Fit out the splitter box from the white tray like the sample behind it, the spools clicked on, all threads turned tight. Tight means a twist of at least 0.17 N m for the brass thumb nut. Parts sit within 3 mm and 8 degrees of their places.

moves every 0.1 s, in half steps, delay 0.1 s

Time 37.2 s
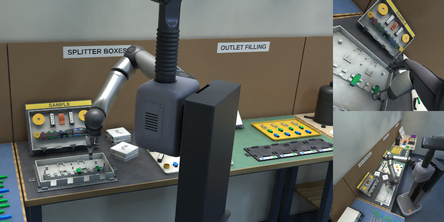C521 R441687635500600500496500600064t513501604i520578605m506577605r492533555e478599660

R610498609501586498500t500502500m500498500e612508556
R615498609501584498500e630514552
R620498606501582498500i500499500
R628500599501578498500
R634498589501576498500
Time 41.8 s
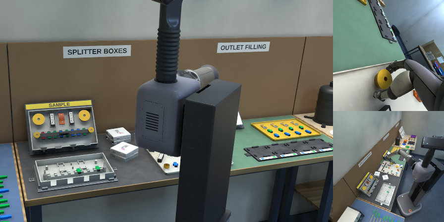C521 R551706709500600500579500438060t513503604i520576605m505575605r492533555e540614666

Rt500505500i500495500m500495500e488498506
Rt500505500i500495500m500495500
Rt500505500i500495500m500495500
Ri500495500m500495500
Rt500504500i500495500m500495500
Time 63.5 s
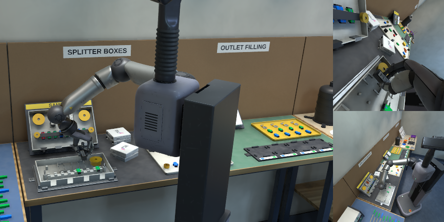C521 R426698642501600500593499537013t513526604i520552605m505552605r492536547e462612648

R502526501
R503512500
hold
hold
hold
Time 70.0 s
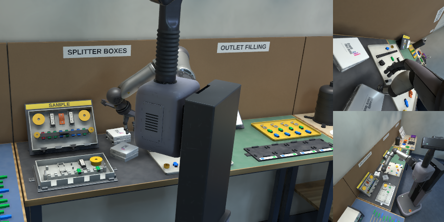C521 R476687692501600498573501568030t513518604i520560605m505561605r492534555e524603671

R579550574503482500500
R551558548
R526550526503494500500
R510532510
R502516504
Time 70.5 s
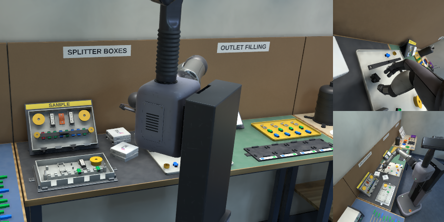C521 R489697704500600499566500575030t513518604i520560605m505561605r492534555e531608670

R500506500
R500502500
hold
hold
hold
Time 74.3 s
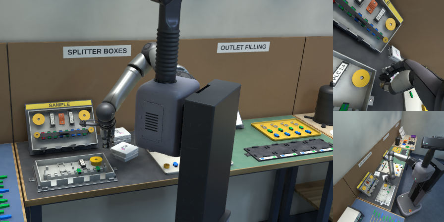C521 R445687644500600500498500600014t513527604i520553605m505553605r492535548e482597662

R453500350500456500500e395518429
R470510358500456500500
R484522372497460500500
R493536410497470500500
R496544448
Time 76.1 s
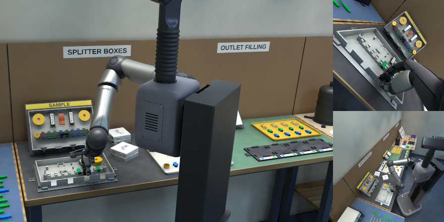C521 R436697610499600502461498592014t513526604i520553605m506552605r492536547e459607644

R499504502
hold
R498500499
R498500496
R499500494
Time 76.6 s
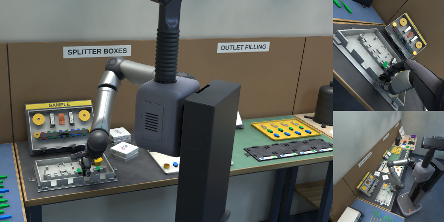C521 R436698611498600503460497592014t513526604i520553605m506552605r492536547e459607643

R504500495
hold
R504500501
R500500503
R499500502
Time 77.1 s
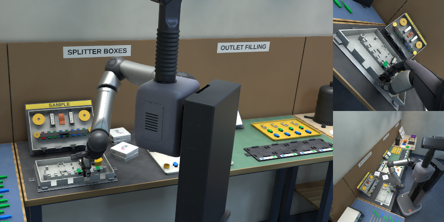C521 R436698610498600503460497592014t513526604i520553605m506552605r492536547e459607643

R496500499
R497500495
R499500494
R502500494
R502502497
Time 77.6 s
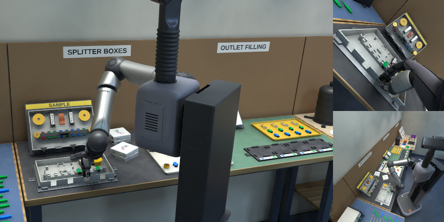C521 R436698610498600503460497592014t513526604i520553605m506552604r492536547e458608643

R503502500
R502502501
R500502500
hold
hold
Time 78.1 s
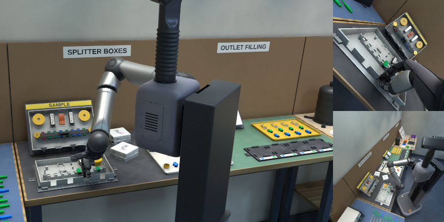C521 R436699610498600503460497592014t513526604i520553605m506552604r492536547e458608643

hold
R501506498
R501514498
R501522498
R500522500t500508498i500496499m499497499
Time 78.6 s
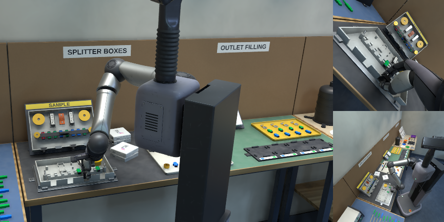C521 R436701610498600503460497592014t513526604i520553605m506552604r492536547e458609643

R500518500t500503500i500499500m500499500
R501510498t500499500i500501500m500501500
Rt500498500i500502500m500502500
Rt500497500i500504500m500503500
Rt500497500i500504500m500504500
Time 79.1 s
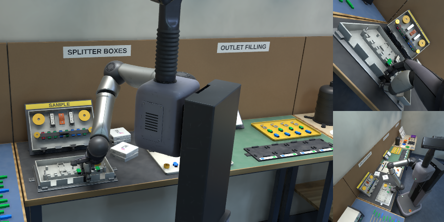C521 R436704610498600503460497592018t513524604i520555605m505555605r492536547e458611642

Rt500497500r500500501
Ri500502500m500503500r500499504
Rt500498500
R498486499i500501500r500499505
R500462500r500499504
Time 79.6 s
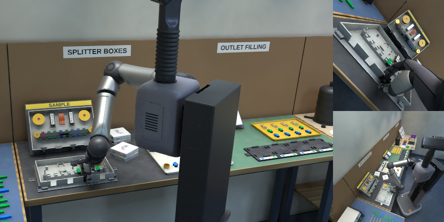C521 R436703610498600503460497592025t512520604i520558605m505559605r492535552e458611642

R506434515500502500500t500499500r500499504e523454529
R516412541501506498500m500501500e544434548
R524418578500512500500t500501500m500500501e572430570
R530442613500518500500t500501500e593442579
R538472638500520500500m500499500e612458584
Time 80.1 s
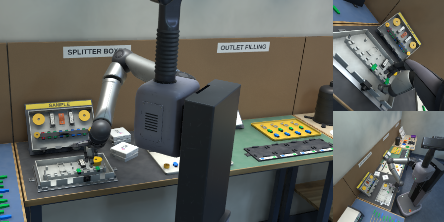C521 R439688622498600503466497594026t512520604i520559605m506559606r492534555e468599653

R545490649500520500500e624472579
R558496649500518500500e638480571
R570498643498518499500i500499500
R582498637498516499500
R596498630500516500500
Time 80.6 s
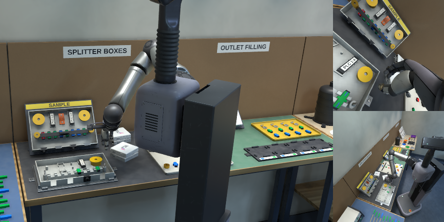C521 R452687654499600502479498598025t512521604i520558605m505558605r492534555e498594668

R599500613500514500500
R597500590500514500500
R584502565498512499500e624510492
R572502547498510499500e567476484
R575502544500510497500e512426479
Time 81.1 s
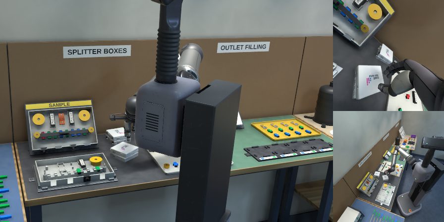C521 R471687673498600501488499599025t512521604i520558605m505558605r492534555e529595668

R593500551500512497500e481394469
R607510555500516497500e464402471
R610528552500516497500e460440483
R590546541498514499500e459486500
R558556526e472522513
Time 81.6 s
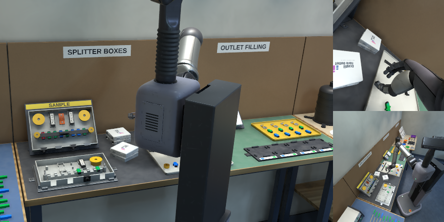C521 R492692683499600500497500600025t512521604i520558605m505558605r492534555e523580664

R529550515
R511534506501502498500
R503518500
hold
hold
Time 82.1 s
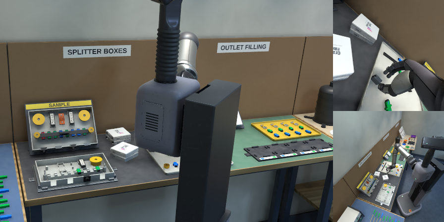C521 R496699685500600500499500600025t512521604i520558605m505558605r492534555e522585667

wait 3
R498500499
hold
hold
R498498499
hold
hold
R493502499
R490506500
R490514500
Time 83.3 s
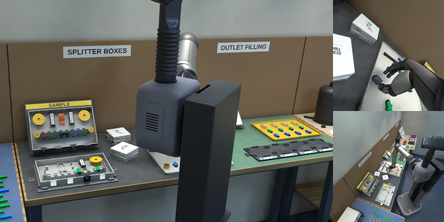C521 R495699685500600500499500600025t512521604i520558605m505558605r492534555e521586667

R491520498
R494522498
R496522499t500503500i500496500m500496500
R498518499t500504500m500495500
R500512500t500504500i500495500
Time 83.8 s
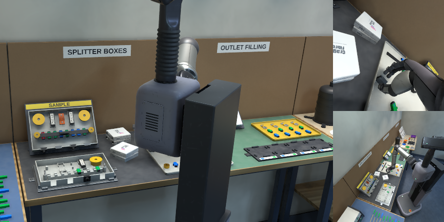C521 R493704685500600500499500600022t513522604i520556605m505556605r492534555e523592669

Rt500504500i500495500m500495500
R500502497t500504500i500495500m500495500
Rt500504500i500495500m500495500
R500496497t500504500i500495500m500495500
R498476499t500502500i500495500m500495500
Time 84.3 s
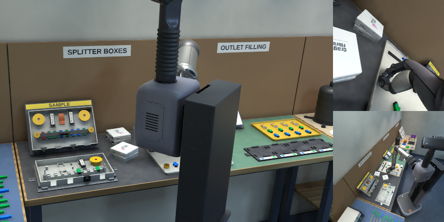C521 R493705685500600500499500600009t513527604i520549605m505549605r492534555e523593669

R495452496i499499499m500499499
R479422481500496500500t501508497i499498498m499498498r500500499e477420474
R457408464500492500500t501514495i499496498m499496497r500500497
R427420441500486500500i499495498
R402446424500482500500i499494498m500494497
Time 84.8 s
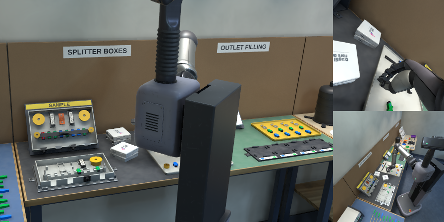C521 R489692682500600500496500600007t513529604i520549605m505548605r492534554e517579664

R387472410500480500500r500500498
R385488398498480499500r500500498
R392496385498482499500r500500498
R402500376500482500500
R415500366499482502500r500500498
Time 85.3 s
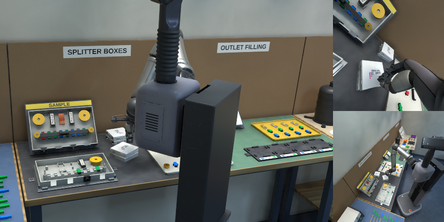C521 R466687662501600500483500599006t513529604i520548605m505548605r492534551e498581663

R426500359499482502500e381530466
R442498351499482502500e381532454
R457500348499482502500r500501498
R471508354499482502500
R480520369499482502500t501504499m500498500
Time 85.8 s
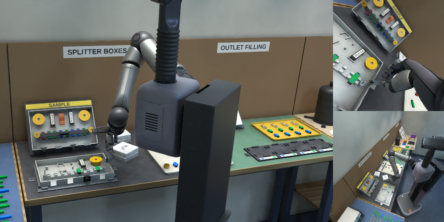C521 R452688632500600501470499595000t513537601i520544604m505544603r492534548e472588653

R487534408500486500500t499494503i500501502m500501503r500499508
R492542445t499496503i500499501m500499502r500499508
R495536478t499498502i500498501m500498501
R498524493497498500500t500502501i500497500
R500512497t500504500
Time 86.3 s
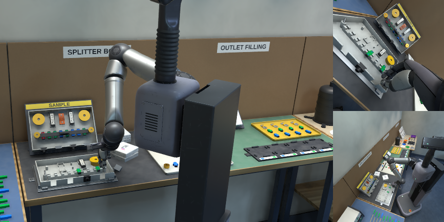C521 R450695617500600501463499593000t512533604i520544605m505543605r492534555e461597645

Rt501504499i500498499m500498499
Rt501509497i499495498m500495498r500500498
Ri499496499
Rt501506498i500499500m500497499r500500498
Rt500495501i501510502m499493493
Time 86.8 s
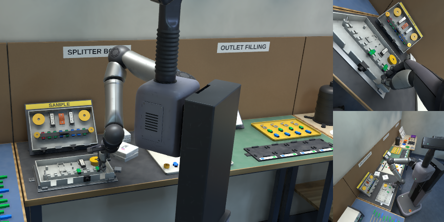C521 R450696617500600500463500593000t513535604i520542605m506541605r492534554e461597645

Rt500481503i499527503m498489479
Rt498464501i494541500m498492466r500500501
Rt498463499i493531499m500500466r500500502
Rt500471496i494523495m502504480
Ri497511497
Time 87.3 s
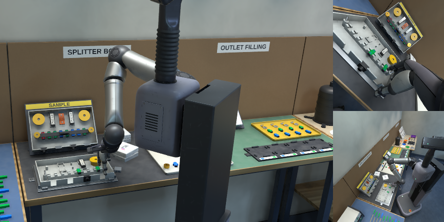C521 R450696617500600500463500593049t512497605i514583606m505535566r492534555e461597645

Rt501493498m501502497
Ri499502499
Rm500501498
R503488502t500512501i499492501
R508468509500502500500t500516501i500487501
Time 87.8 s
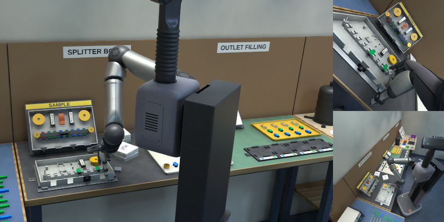C521 R450695617500600500463500593056t513492604i513584605m505536563r492534555e461597645

R522454527500508500500
R539454554500514500500t500511500
R551468571500518500500i500494499
R551486577501520498500t500507500i500491499
R549506570501518498500i500495500
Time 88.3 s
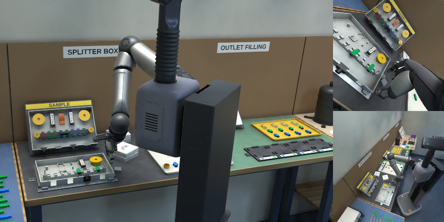C521 R457688628500600499472501596030t513510605i513569606m505536562r492534555e473588653

R547522563501516498500t500504500i500495500
R541536551500514500500t500499500i500499500e537524534
R530546537502510501500t500503499i500494499m500500499
R519542521t500502500i500499500m500501500
R508530509t500504500i500496500
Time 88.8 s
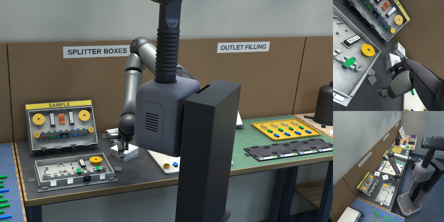C521 R465694638500600500480500598024t513513604i513563605m505536562r492534555e479591659

R502516501500502500500t499500500i500502500m500500501
hold
R500502497t500499500
hold
hold
hold
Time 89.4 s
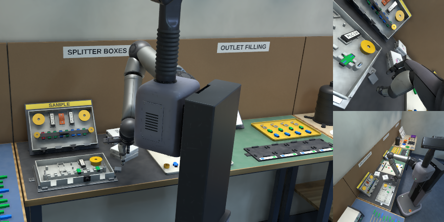C521 R465697639500600500481500598024t513514604i513564605m505537563r492534555e478595659

R494510498500508500500
R491524498500516500500
R486534499500522500500
R486538499500524500500
R488532498
R494526498
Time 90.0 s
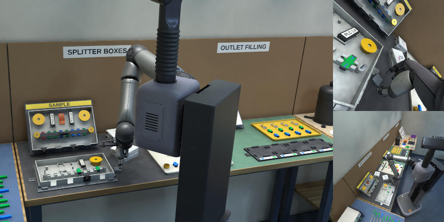C521 R463703639500600500494500600024t513514604i513564605m505537563r492534555e475601659

R500520497
R500516497
R500510497
R498506499t500504500i500497500
R501504498501502498500t500505500i500496500
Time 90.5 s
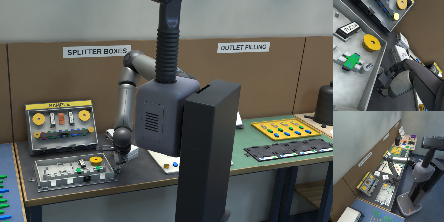C521 R463707639500600499496500600024t513514604i513564605m505537563r492534555e474604658

R501502498t500505500
Rt500504500i500496500
Rt500504500i500496500
Ri500496500
Rt500504500i500496500
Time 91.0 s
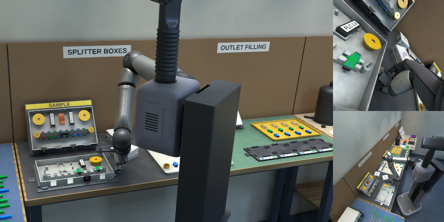C521 R463708639501600500496500600014t513521604i513559605m505537563r492534555e473605658

Rt500504500i500496500
Rt500504500i500496500
Rt500501500i500499500
Rt500507498i500493498m500500498r500500499
Rt501514496i502487496m500500497r500500498
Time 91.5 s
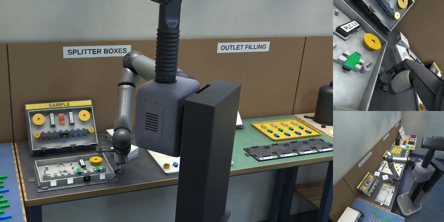C521 R463708639500600500496500600010t513523605i513556605m505537563r492534555e473605658

Rt502518494i503483494
R500498497t502516494m500500497r500500498
R500496497t502517494i502482494m500500497r500500498
R500492497r500500498
R498488499m500500497r500500498
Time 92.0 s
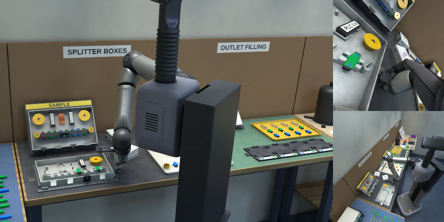C521 R463708639500600500496500600007t513526604i513555605m505537558r492534552e473604658

R500484500r500500498
R501478498
R501466498i503483494m500500498r500500498
R500450497
R505430509500504500500
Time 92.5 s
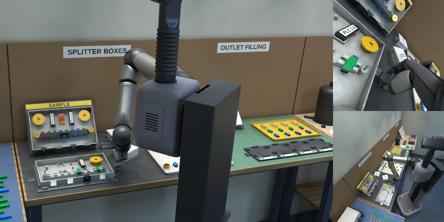C521 R463703639500600500496500600008t513525604i513554605m505537555r492534549e475599658

R512410530500516500500m500501498r500501498e572424525
R527416562500532500500e605428535
R542442598500548500500e625450539
R556472622500560500500
R568490633500564500500r500501500
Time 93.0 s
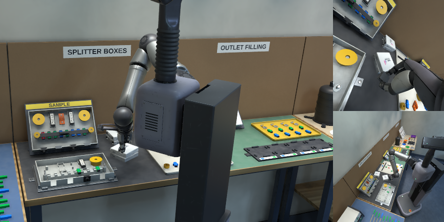C521 R468688651500600500516500599008t513525604i513554605m505538553r492535547e497586665

R579498632500566500500
R592500625501566498500
R606500610501568498500
R619502595503570500500
R619516588503570500500
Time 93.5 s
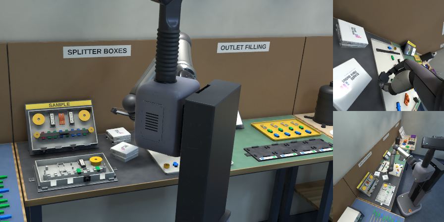C521 R487688678500600499561501579008t513525604i513554605m505538553r492536547e521586667

R608538592501568498500e552532503
R582562586501556498500e538564513
R554582566501540498500
R533582539501522498500
R518564517
